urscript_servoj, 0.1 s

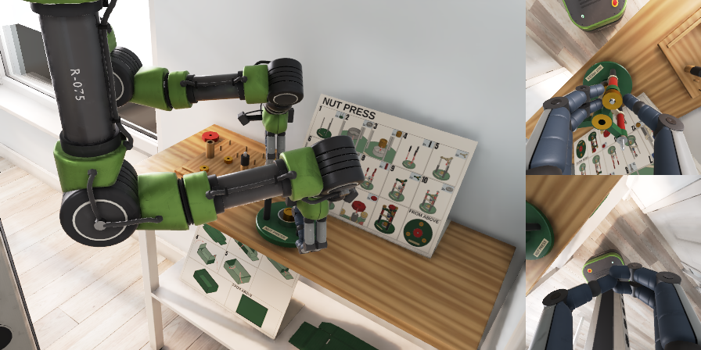R joints 18 -7 108 41 -99 96, 422 -256 177, 0 0 -100, -28 -96 0, 0, tips 0 -4 128, 12 4 130, -12 5 130. L joints -34 17 82 -40 -104 -87, 514 9 195, 0 -1 -100, 39 92 -1, 25, tips 0 22 145, 12 -21 146, -12 -21 146. Torso joints 828. Base. Camera -32 -770 770, 47 69 -55, 85 -52 7
servoj([0.3106, -0.1225, 1.8821, 0.7125, -1.7254, 1.6733]) # right
rq_move(255) # right
set_thumb([0.000, -0.004, 0.128]) # right
set_index([0.012, 0.004, 0.130]) # right
set_middle([-0.012, 0.005, 0.130]) # right
servoj([-0.5965, 0.2930, 1.4382, -0.7033, -1.8137, -1.5216]) # left
rq_move(204) # left
set_thumb([0.000, 0.022, 0.145]) # left
set_index([0.012, -0.021, 0.146]) # left
set_middle([-0.012, -0.021, 0.146]) # left
set_torso([0.828])
set_base([0.000, 0.000, 0.0000])

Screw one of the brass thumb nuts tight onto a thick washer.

servoj([0.3107, -0.1234, 1.8834, 0.7127, -1.7258, 1.6735]) # right
servoj([-0.5846, 0.3446, 1.3674, -0.6752, -1.9641, -1.3006]) # left
rq_move(202) # left
set_base([0.000, 0.000, 0.0001])
